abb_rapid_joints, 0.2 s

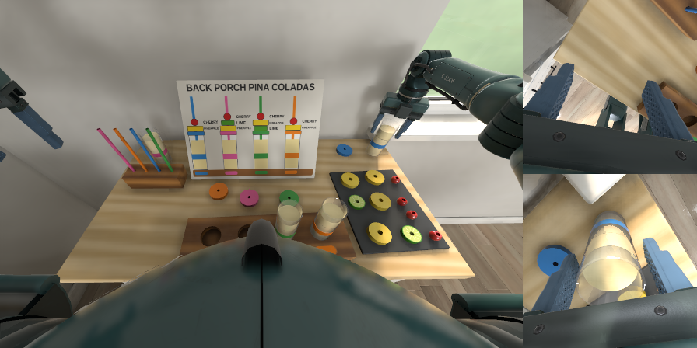R joints 92 35 -101 30 -81 86 -159, 612 -433 101, -1 0 -100, -43 -90 0, 67. L joints 108 84 -80 111 -76 116 -124, 337 413 269, -1 0 -100, 42 -91 0, 72. Torso joints 428. Base. Head 0 50. Camera 106 0 471, 64 0 -77, 0 -100 0
T_ROB_R: MoveAbsJ [91.5,34.6,-100.8,30.3,-80.8,86.4,-159.5], vmax, fine, tool0;
T_ROB_R: g_MoveTo 66.9;
T_ROB_L: MoveAbsJ [108.3,83.6,-79.6,111.4,-76.2,116.3,-123.7], vmax, fine, tool0;
T_ROB_L: g_MoveTo 72.2;
Set_torso [427.8];
Set_base [0.0,0.0,0.0];
Set_head [0.1,49.9];

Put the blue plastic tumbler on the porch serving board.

T_ROB_R: g_MoveTo 45.0;
Set_base [-0.1,0.0,0.0];
